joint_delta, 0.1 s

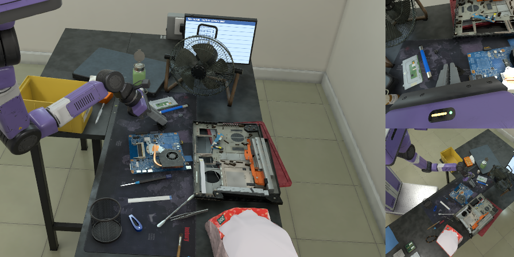R joints -75 18 72 97 140 64 33, 875 38 20, 61 -34 -72, -49 -87 0, 6. Torso joints 462. Camera -12 -923 1020, 58 53 -62, 71 -70 7

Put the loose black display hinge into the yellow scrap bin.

R497501497524512525476494
